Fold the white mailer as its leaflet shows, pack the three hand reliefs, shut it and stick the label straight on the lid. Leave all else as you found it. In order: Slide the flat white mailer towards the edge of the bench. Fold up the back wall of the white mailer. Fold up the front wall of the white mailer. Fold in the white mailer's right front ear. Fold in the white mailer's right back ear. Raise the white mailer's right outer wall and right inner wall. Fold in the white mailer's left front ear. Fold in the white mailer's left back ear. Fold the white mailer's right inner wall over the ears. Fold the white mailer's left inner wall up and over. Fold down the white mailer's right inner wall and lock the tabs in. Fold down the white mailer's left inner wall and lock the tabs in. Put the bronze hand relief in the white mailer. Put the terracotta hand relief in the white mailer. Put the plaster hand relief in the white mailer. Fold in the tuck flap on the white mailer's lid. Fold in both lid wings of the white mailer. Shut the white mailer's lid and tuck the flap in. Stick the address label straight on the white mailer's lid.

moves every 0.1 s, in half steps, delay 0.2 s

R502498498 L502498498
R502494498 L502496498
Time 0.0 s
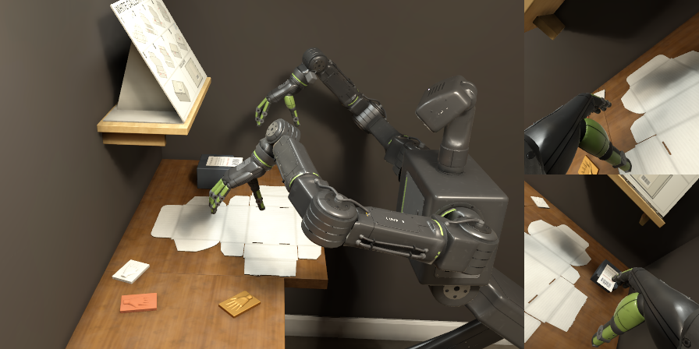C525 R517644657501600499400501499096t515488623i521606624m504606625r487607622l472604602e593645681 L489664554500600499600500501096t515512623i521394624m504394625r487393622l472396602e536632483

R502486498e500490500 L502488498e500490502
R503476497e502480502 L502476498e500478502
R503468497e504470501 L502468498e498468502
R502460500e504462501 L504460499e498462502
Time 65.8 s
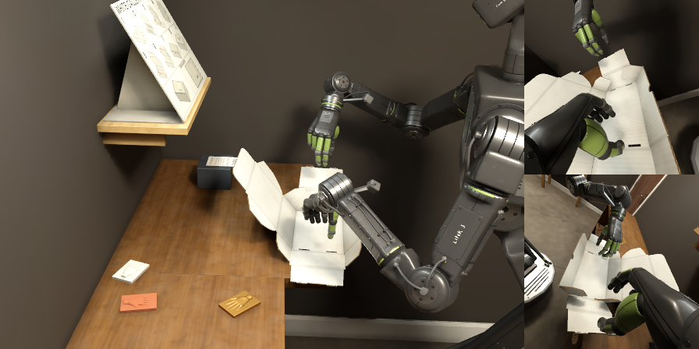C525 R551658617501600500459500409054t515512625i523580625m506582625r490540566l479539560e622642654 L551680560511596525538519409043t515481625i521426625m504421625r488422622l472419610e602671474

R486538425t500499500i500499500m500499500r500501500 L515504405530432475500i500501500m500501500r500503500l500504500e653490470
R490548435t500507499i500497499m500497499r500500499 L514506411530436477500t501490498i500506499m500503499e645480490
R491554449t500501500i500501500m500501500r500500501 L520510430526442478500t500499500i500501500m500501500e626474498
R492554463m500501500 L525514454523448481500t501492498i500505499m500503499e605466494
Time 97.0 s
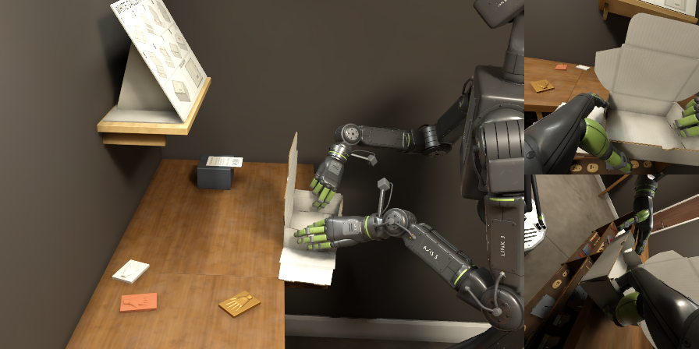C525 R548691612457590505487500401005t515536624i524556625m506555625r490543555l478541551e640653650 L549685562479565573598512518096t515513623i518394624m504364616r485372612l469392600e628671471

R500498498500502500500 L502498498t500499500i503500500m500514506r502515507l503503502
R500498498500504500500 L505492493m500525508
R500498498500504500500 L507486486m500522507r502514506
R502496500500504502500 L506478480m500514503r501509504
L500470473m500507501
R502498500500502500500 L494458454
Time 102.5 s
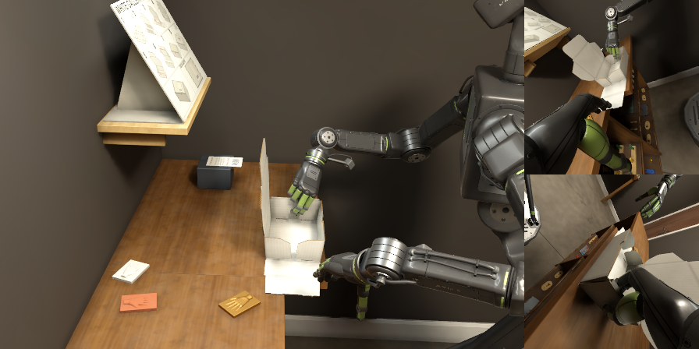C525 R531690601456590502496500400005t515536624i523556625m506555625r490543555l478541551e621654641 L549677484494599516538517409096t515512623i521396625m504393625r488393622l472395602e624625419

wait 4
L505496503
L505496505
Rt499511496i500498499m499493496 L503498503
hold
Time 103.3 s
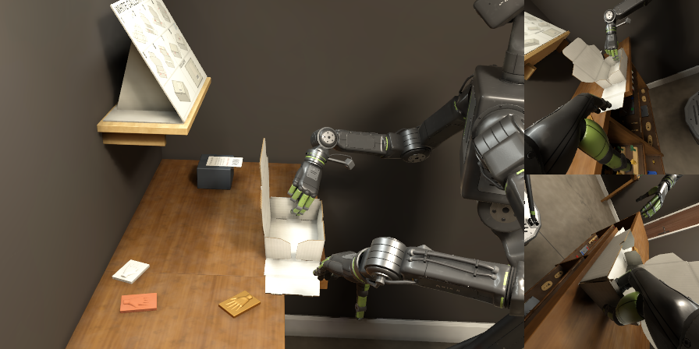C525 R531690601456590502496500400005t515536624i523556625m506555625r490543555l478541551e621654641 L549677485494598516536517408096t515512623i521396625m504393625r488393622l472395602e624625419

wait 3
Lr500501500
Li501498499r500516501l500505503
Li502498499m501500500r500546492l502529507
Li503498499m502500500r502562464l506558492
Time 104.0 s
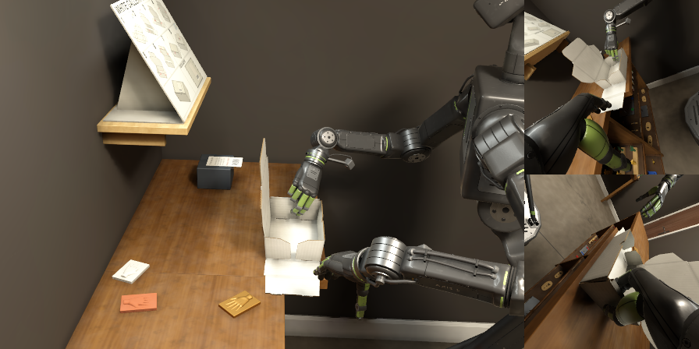C525 R531690601456590502496500400005t515536624i524556625m506555625r490543555l478541551e621654641 L549677485494598516536517408096t515512623i521396625m504393625r488397622l472396603e624625419

Lr503547447l507559463
Lr502519455l505533452
Ll501507470
Ll500499488
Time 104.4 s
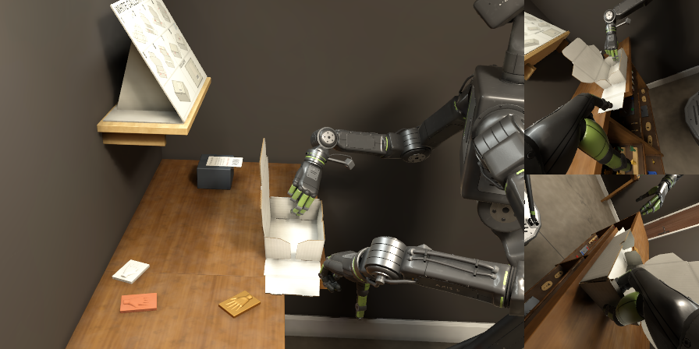C525 R531690601456590502496500400005t515536624i524556625m506555625r490543555l478541551e621654641 L549677485494598516536517408096t516512623i523398626m506393625r490461573l479463573e624625419

Ll500499497
Ll500499497
hold
hold
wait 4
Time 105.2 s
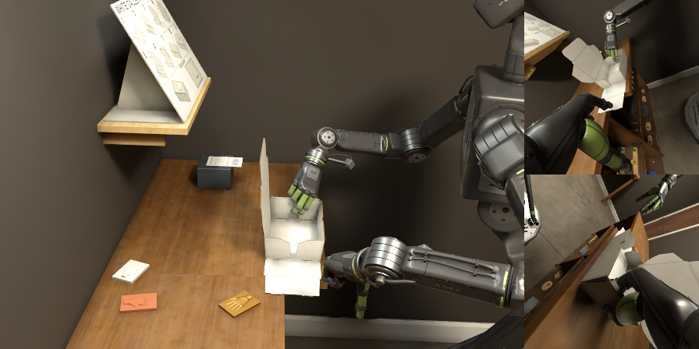C525 R531690601456590502496500400005t515536624i523556625m506555625r490543555l478541551e621654641 L549677485494598516536517408096t516512623i523398625m506393625r490460566l478461560e624625419

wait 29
Ri499496499
hold
hold
hold
hold
hold
hold
hold
hold
hold
hold
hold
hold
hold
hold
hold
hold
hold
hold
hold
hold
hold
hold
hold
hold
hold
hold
R500498500i499497499
R500496500500502500500t500505499i500499500m500497499
R500496500500504500500t500499500i500501500m500501500
R500492500t500497500i500503500m500503500
R502482500t500496500i500505500m500504500
R504466501498502500500t500488500i501515500m500513500r500499502l500499501 L502498502
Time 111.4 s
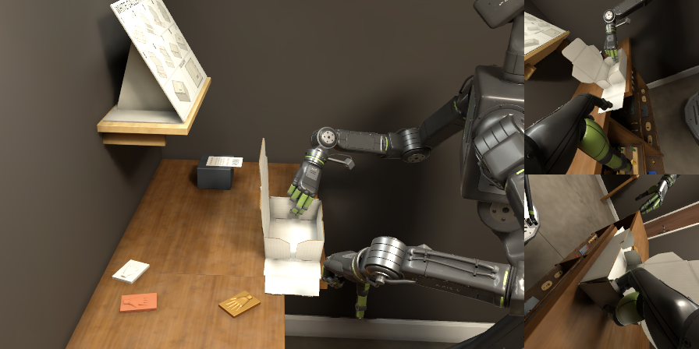C525 R530690601456590503494500400008t515534624i523557625m506557625r490543555l478541551e621654641 L549677485494598516536517408096t516512623i523398625m506393625r490460566l478461560e624625419

R513446503495510497500t500478499i501522499m500524499r500498506l501498505 L498508500507500503500
R519430504490520492500t500478498i500522498r500499505l500499504 L492522502513502505500
R518434500488524482500t500487499i499512499m500510500r500499507l501499503 L486546501526504509500
R509450492486526472500t500499500i499501500m501501501l500500502 L478566501535504513500
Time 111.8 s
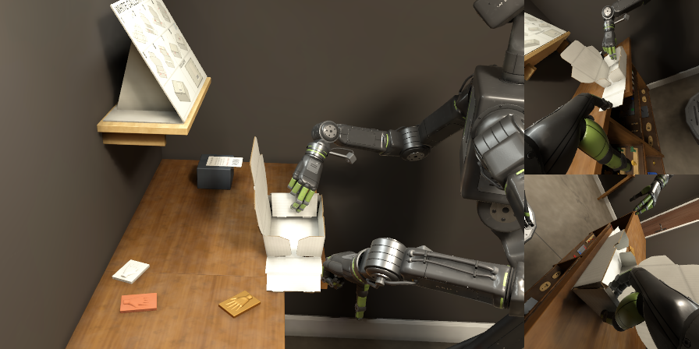C525 R532681601458591503489498401045t515517624i524576625m506575625r490541559l478540554e622652644 L548679485493598520536521409096t516512623i523397625m506393625r490460566l478461560e624628421

R484468464489522457500t500505501i500496501m501498501r500499504 L472582502542504516500
R465486440493516448500i500496501r500500502l500500502 L470586504543504518500
R464494438497510458500m500499500 L475580509538504514500
R477504452499508476500r500500501l501500502 L482570512531502512500
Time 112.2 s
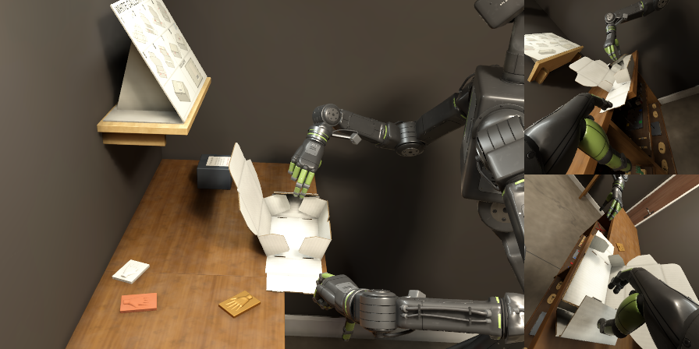C525 R532672596483599500471496405054t515512624i524581625m507580625r490540565l478540557e608647638 L542694486484587546529549418096t516512623i523397625m506393625r490460566l478461560e624649434

R491526465500506492500t500501500 L490562519524500509500
R499550476500504500500 L495556526518500506500
R501576485498504500500l500500501 L496552529514500507500
R500586492 L496548529511500506500
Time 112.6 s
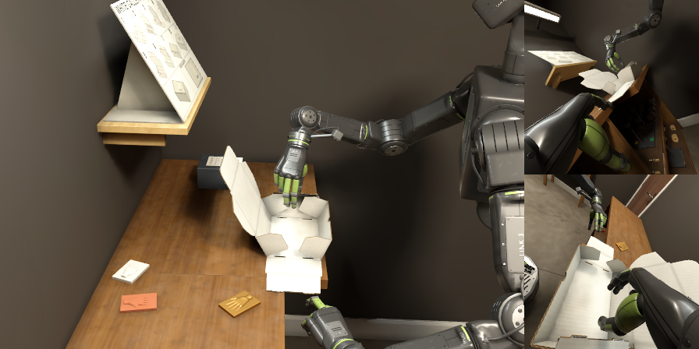C525 R528677585500600501465501406051t515514624i524580625m507579625r490540566l479540559e602646631 L538709490478573565523569431096t516512623i524397625m506393625r490460566l478461560e617661448

R501556496 L498528519507500503500
R502516498500500502500 L499508506
hold
hold
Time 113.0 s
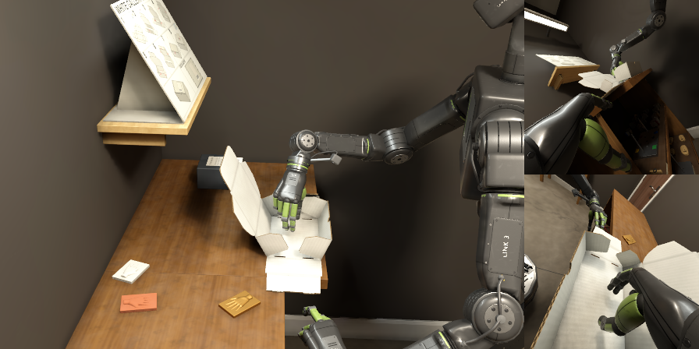C525 R527691583501600500464500407051t515514624i524580625m507579625r490540566l478539559e604650628 L536717495476566571521575437096t516512623i524397625m506393625r490460566l478461560e612665455

hold
hold
hold
R502498502
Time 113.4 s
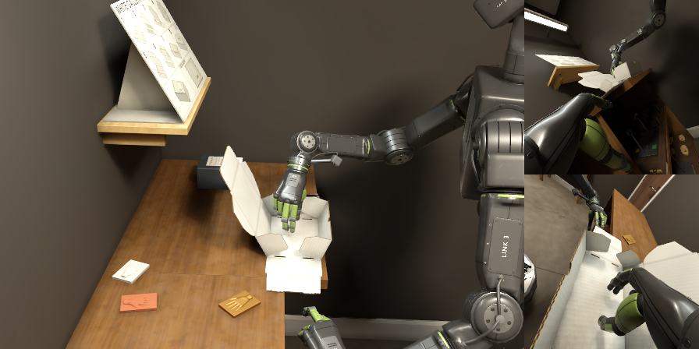C525 R528691583500600500464500407051t515514624i524580625m507579625r490540566l478539559e604650628 L537717495476567570521574436096t516512623i524397625m506393625r490460566l478461560e612665455

hold
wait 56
R506520507500502500500 L502498538502500500500t499486502i500508501m500509501e502506510
R511542512 L502498575506502501500t499482502i500512501m500513501e503514524
R511542514500502500500 L502498575t500484501m500512500
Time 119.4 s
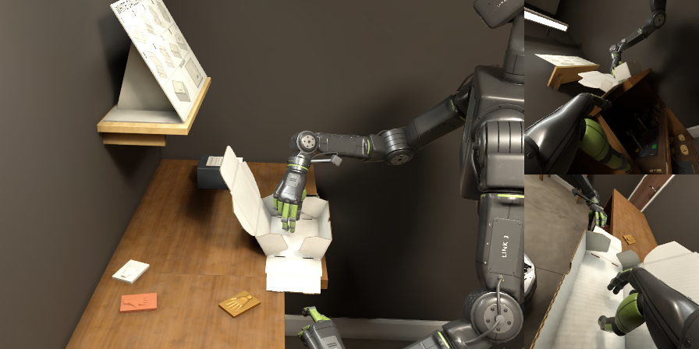C525 R528692584500600500463500407051t515514624i524580625m507579625r490540566l478539559e605650628 L536717498476566571521575437096t515509623i524398626m506395625r490460566l478461560e612665456

R508528510 L501494553502502502500t500488500i500504498m500511500
R508530510 L501472533498502500500t500489500i500506499m500511500
L498448519496500499500i500509500m500512500
Ri500498500 L497430513491498498500i500511500m500506500
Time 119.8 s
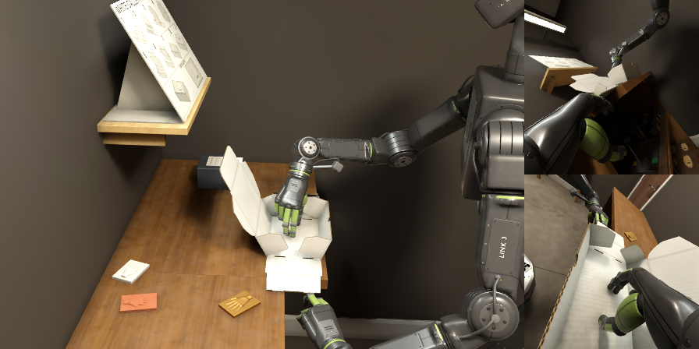C525 R529695584499600499462499407050t515515624i524581625m506580625r490540566l478539559e606652628 L537714511477565573519576438064t515490625i523410626m506412626r490460566l478461560e614667459

Rt500498500 L497422517489500496500i500504500m500505500
L497420523485500495500i500504500m500503500e510472451
Rt500498501 L496422529480500494500t500498500i500501500l501500499e497464446
Ri500497500 L496420538474500491500t501491499i500505500m500504499r500499498l501500498e474452436
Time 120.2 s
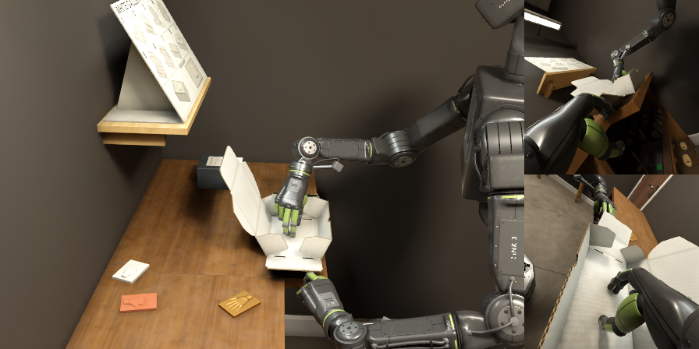C525 R529695584499600499462499407050t515515624i524580625m507579625r490540566l478539559e606652628 L537699514479572566522570432050t515485625i523419626m506421626r490460566l478461560e619663451

L496422548467502489500t500500499i500502500m501500500r500499500l501500500e445440432
L495428554463502487500t500502500e418434442
Rt500497501m499500501 L496440556463500487500m500497500r500500501
L496450558465500489500
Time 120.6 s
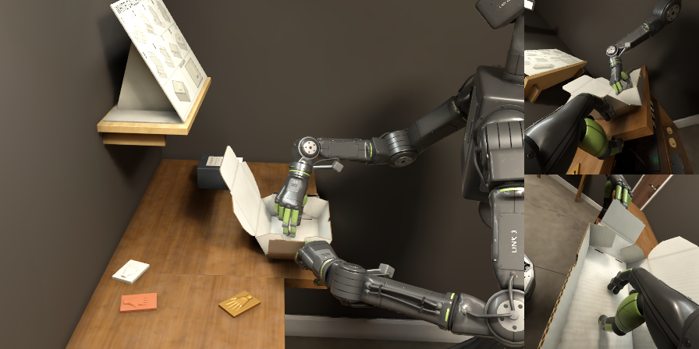C525 R529695584499600500462499407050t515515624i524580625m507579625r490540566l478539559e606652628 L536683522485587547526549417045t515483624i523422626m507423625r490459566l479461559e607650437

Ri499496501 L496460558467502491500
L494470557471504490500
L491478555476506491500
Rt500497500 L491486553478508494500
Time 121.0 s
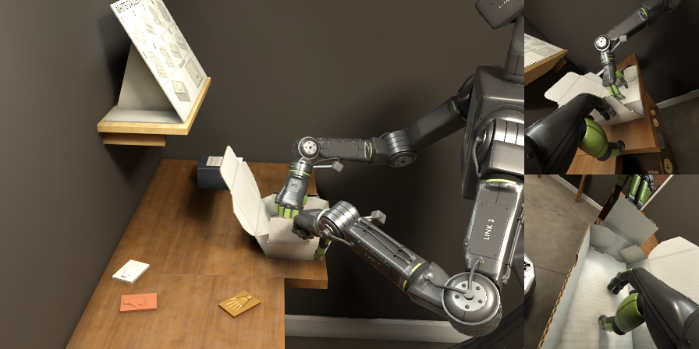C525 R529695584499600499462499407050t515515625i524580626m506579626r490540566l478539559e606652628 L536675533493597524527525407048t515485624i523422626m506422625r490460566l479461560e588646441

Rt500496500 L490494551481512496500
Rm500501500 L488502552485514495500
L488508550489516498500
Ri500497499 L489514543493518504500m500498501
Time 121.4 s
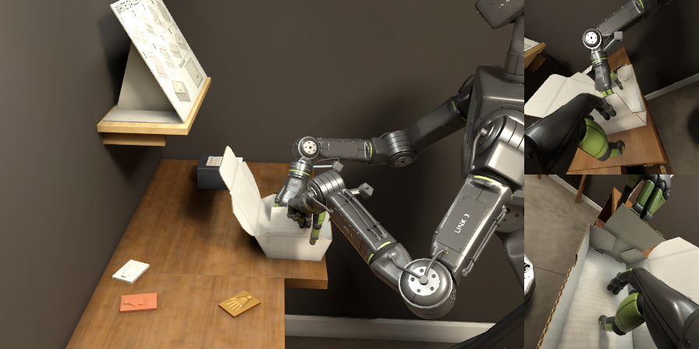C525 R529695584499600499462498407050t515515624i524579626m506579626r490540566l478539559e606652628 L534673543498600510519510402048t515485624i523422626m506422625r490460566l479461560e575648455

L491518537496516509500
L494526532497514517500
Rm501501500 L498530527498512521500i501496500
L499524516499506515500i501495500
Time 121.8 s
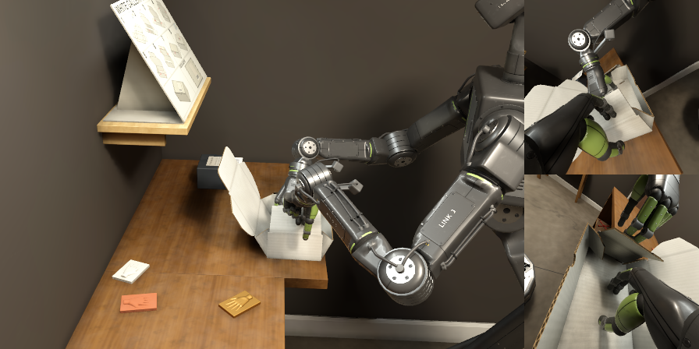C525 R529695584499600499462499407050t515515624i524580625m506579625r490540566l478539559e606652628 L531677551492599507506507400047t515485624i523426625m506421626r490460566l479461560e570650463

Rt500496500 Li500493500m500501499
Ri499496500 Li500491501
Li500490501
Rt500495501 Li500490501
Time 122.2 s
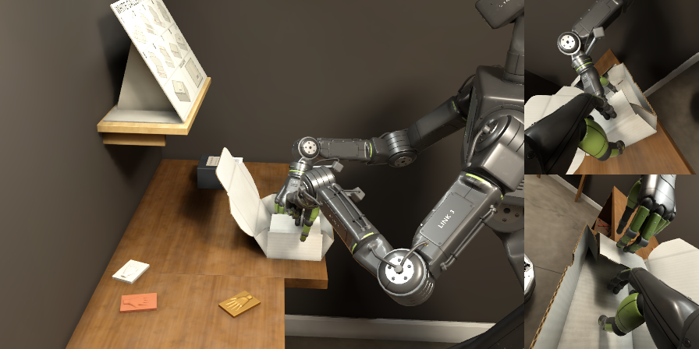C525 R528695584499600499462499407050t515515624i524580625m506580625r490540566l478539559e606652628 L531679553486599507503508400046t515485624i524427624m506421625r490460566l479461560e571651463

L498508500498500502500t500495500i500499502m500504501
L497520503495500515500i500502501m500504500
L497534503492498528500t500495500i500503501m500505500
Ri499495501 L497548497488498531500i500500501m500501499
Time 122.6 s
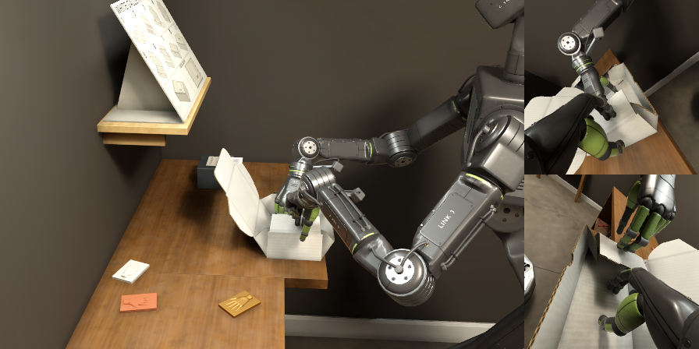C525 R529695585499600499462499407050t515515624i524580625m507580625r490540566l478539559e606652628 L531679554481598508502508400041t515481625i524427625m506424625r490460566l479461560e572651463

Rt500493501 L494558491486500530500t501490498i500502500m500505499r500500498l500500498
Rt501491501m500503500 L491568488483500526500t501481496i500505500m500509498r500500497l500500497
Rt502489501i501492500 L488576484480498523500t501480495i500506501m500510498r500500497
R492504500500500498500t502488501m499506501 L493494504503500493500t501488497r500500498
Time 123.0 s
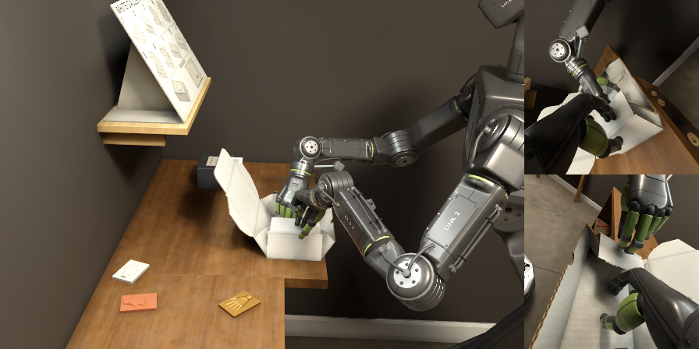C525 R529695585498600499462498408045t513519624i522582626m507575625r490540566l478539559e606652628 L531681555458591505499505400023t516471623i522435622m506430624r490460565l479460558e576654462

Rt502490500i501494499m499501500 Lt500499500i500505500m500501500r500500499
Rt501493500m500499500 Lt499510502i501497500m500495501r500500502l500500502
Rt500497500i500501500 Lt499518504i501491501m500492502
Rt499498500i500505500 Lt499519504m500493502r500500502
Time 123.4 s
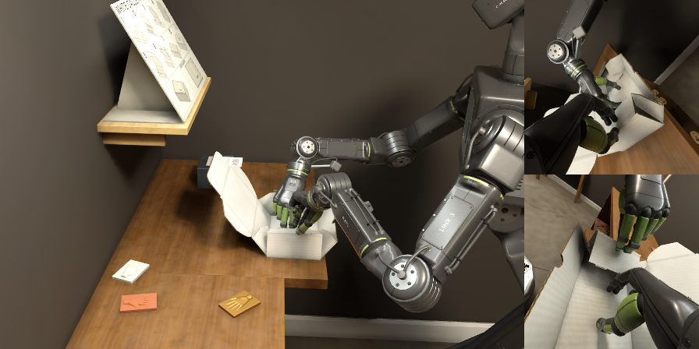C525 R527695585499600499462499408052t517510625i524574625m506579625r490540566l478539559e606652628 L529680556461592507499507400013t516462621i523435624m506434623r490460563l479461557e575653462

Rt499499500 Lt501517503r500500501l500500501
Rt499501500 Lt502513502r500500501
Rt500502500 Lt502511501
Rt499498500i500501500 Lt503507501i500498501
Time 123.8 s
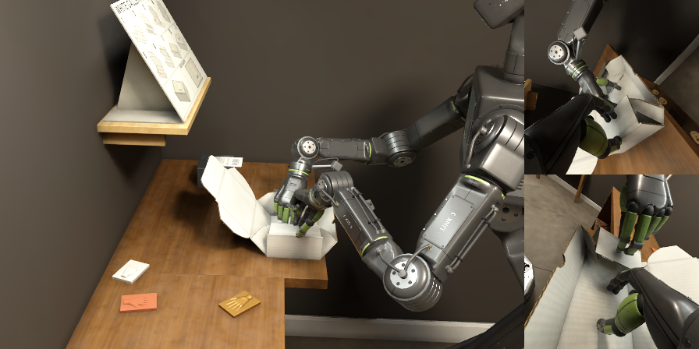C525 R528695585499600499462499408055t515509625i524578625m507579625r490540566l478539559e606652628 L530680556461592506499506400038t514480624i523428625m506427625r490460566l478461559e575653462

Rt500507500i499497500m500496500r500500499l501500499 Lt501498500
Rt500515498i499493499m499493498r500500497l501500497 Lt500494499
Rt501522497i499490499m499491498 Li501500500
R502510500t501519497i500494499m500495498r500500497l500500497 L500496500t499508499i501487499m500488500
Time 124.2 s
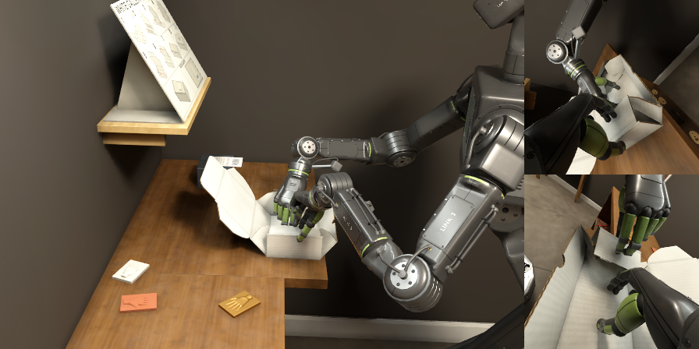C525 R528695585499600499462499408050t515511625i523576625m506576625r490540565l479540558e606652628 L530680556461592506499507400042t516483625i523426626m506427625r490460566l478461559e575653462

R502518500t499495501i501507501m500507502r500500502l500500502 L502488500t499523500i501471498m500476500
R504524501t499487502i501511501r500500502l500499502 L502476500t500529499i501463495m500469500
R500498500500500500500t498484502i501513501 L500498500i499471494
Rt498483502i500511501r500500501l500500502 Lt500511498i499489497
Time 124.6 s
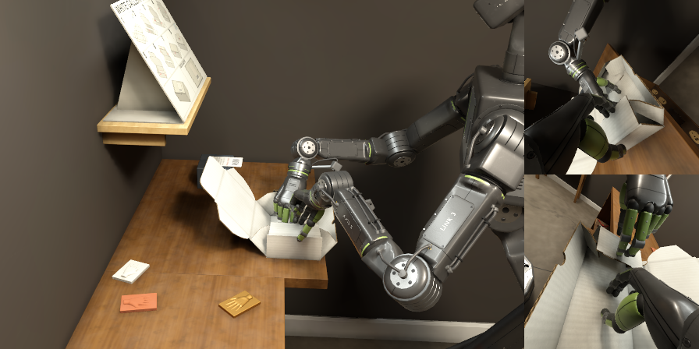C525 R528695585498600498462498408035t517525623i524573625m506576625r490540565l479539558e606652628 L530678555461592506499506400086t515502625i525399624m506404626r490460566l478461559e574652462

R500502502t499488501i500503501l500500501 Lt500503499i499503501
Rt499496500i500498500 L504496501i500508504
Ri500496500
Rt499499500
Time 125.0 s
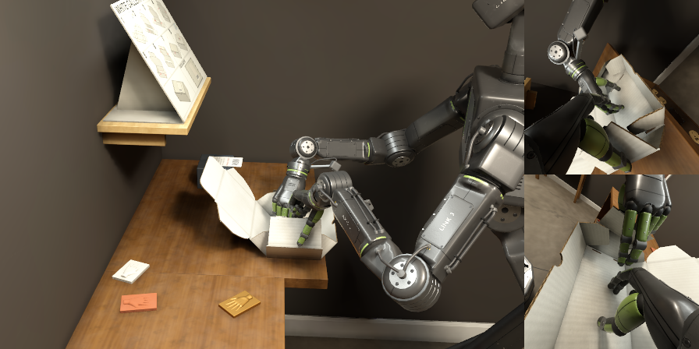C525 R527695585499600499462498408055t515512625i524582626m506579626r490540566l479539559e606651628 L530680555461592506500506400096t515512623i524391623m506394625r490460566l478461559e575653462

hold
R505508503t499500500m501500499 L500488502
R507518503 L501464504
R507524503t500501500 L501444506
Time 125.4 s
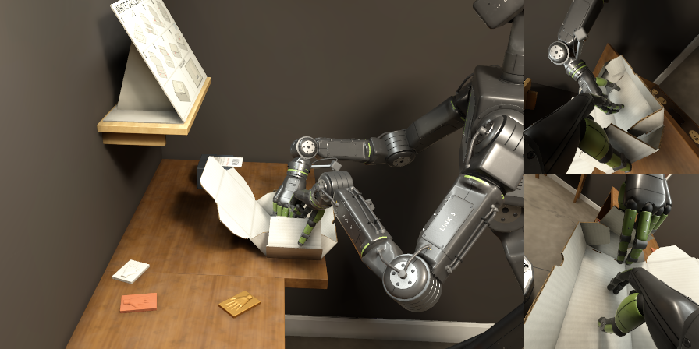C525 R527695585499600499462498408053t515512625i524580626m506580626r490540566l479539559e606652628 L530679555461592506500506400096t515512623i524394624m506394625r490460566l478461559e574653462

R507526503 L501436504
Rt500502500 L500444502
L498456502502498498500
Rt500503500 L497468503506486489500
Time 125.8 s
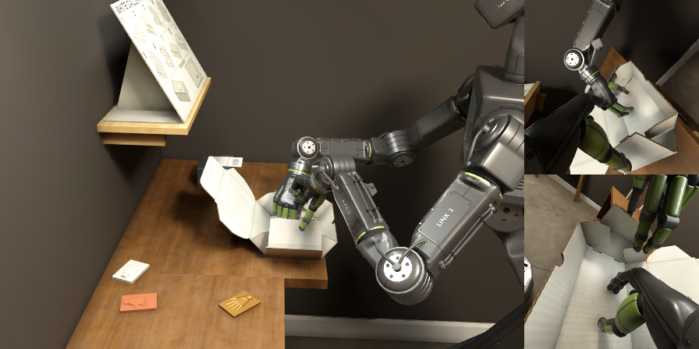C525 R527695585498600499462498408053t515512624i524579626m507580625r490540566l479539559e606651628 L530666556461592506499506400096t515512623i524394624m506394625r490460566l478461559e569649463

L495478505513464473500
Rt500504501 L493484508520442457500
Rt500505501 L492488510526426448500
L492492510526418450500
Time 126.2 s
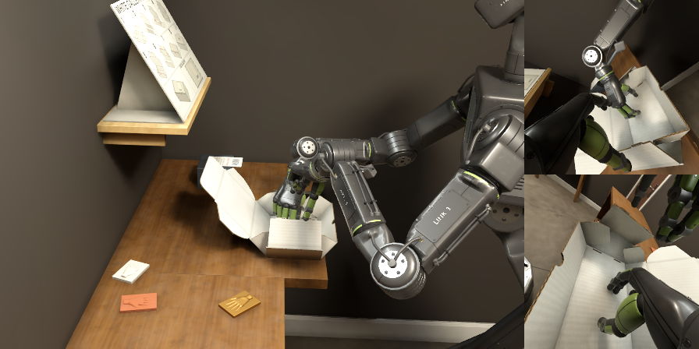C525 R527695585499600499462498408053t515512624i524580625m507580625r490540566l479539559e606651628 L530661557478597507527513405096t515512623i524394624m506394625r490460566l478461559e569651468

Rt500505500 L494498509522420461500
Rt500506500i499499500 L494504509518422470500
L496510509515422474500e533538558
L496516509514422479500
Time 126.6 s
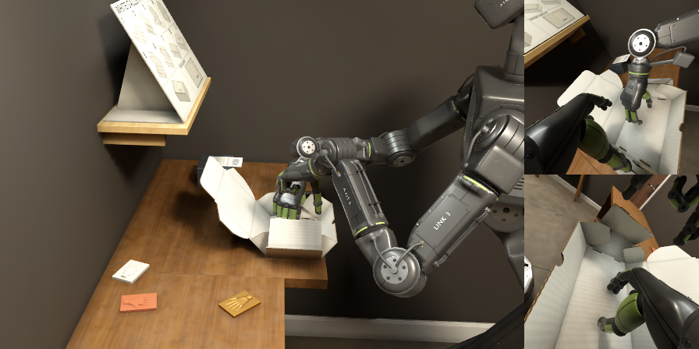C525 R527695585499600499462499408053t515512625i524580626m507580625r490540566l479539559e606651628 L529660559501598520580511441096t515512623i524394624m506394625r490460566l478461559e574658478

Rt501507500 L496522511512422481500
L496520509509436484500e516514548
Ri500498500 L497510505503468493500e502500518
Rt501507500
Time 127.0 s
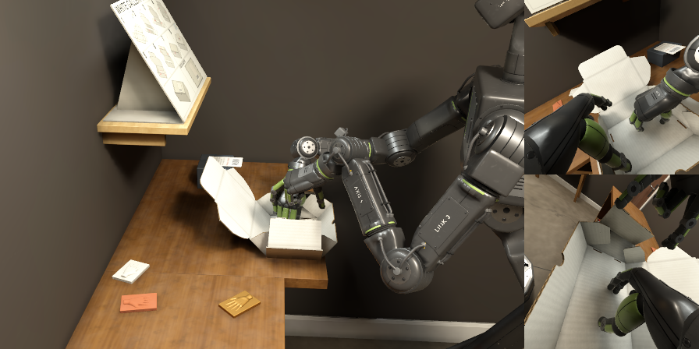C525 R527695585499600499462499408053t515513624i524581626m507580625r490540566l479539559e605651628 L528664561501595531600501494096t515512623i524394624m506394625r490460566l478461559e580664490

Rt501507500 L500500500500500500500
Ri499497500
Rt501508500
Ri499496499
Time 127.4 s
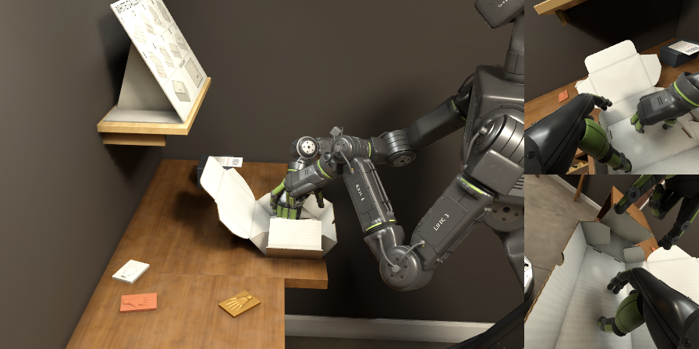C525 R527695585499600499462499408053t515513624i524581625m507580625r490540566l479539559e605651628 L528664562500595531600500498096t515512623i524394624m506394625r490460566l478461559e580664491

hold
Rt501509500
Ri500499500
hold
Ri500500501m499500501
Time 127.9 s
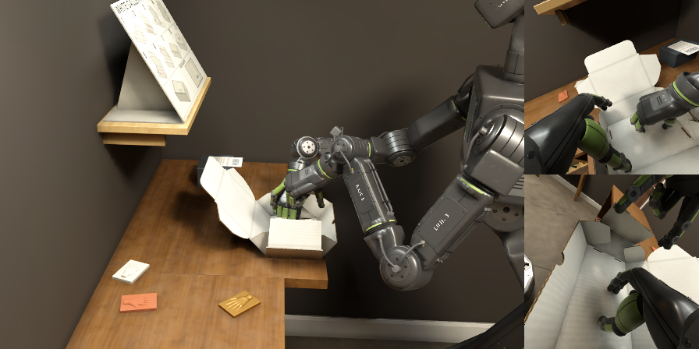C525 R527695585499600500462500408050t515514624i523577625m507580625r490540566l479539559e605651628 L528664562500595531600500497096t515512623i524394624m506394625r490460566l478461559e580664491

hold
Ri501501501
hold
Ri501502500 L498502500498500500500t500492502i500507502m500505500
Rt500508499 L498518500485500499500t500483502i500516502m500512500
Ri501503500 L498536498471500500500t500484501i500515501m500512500
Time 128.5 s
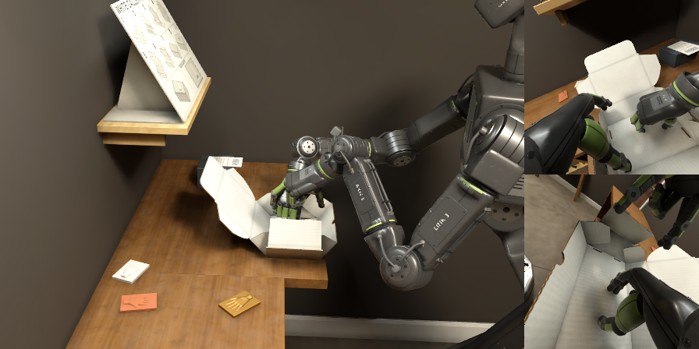C525 R527695585499600499462499408050t515514625i523577625m506580626r490540566l479539559e606651628 L528664562500595531600500497096t515512623i524394624m506394625r490460566l478461559e580664491

L497540495467500501500t500489500i500510500m500512500
L498534488470500502500t500499500i500498500m500502500
Ri500503501m500499500 L497522478478500501500t500488500i500505500m500508500r500500498l501500499
Rt500508500 L497512466486500501500t500498500i500502500m500505500r500500501l501500500
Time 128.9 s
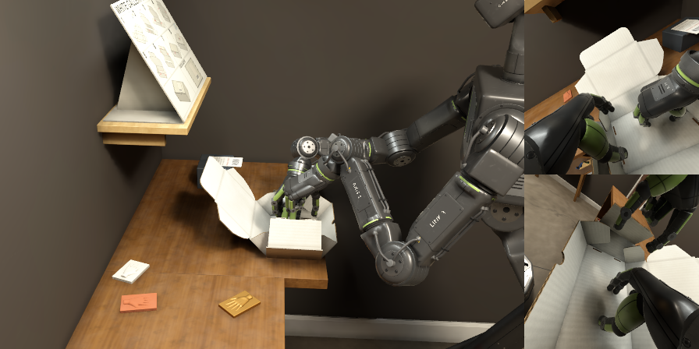C525 R527695586498600499462499408050t515514624i524578625m506580625r490540566l479539559e606651628 L528672560500599511600500497070t515495625i524411626m506408625r490460566l478461559e577662493

Ri500503501 L496506450492500500500i500502500r500500501
Ri500504500 L495504436494500499500i500501500r500500501l500500501
L493508430
L495514429e514498432
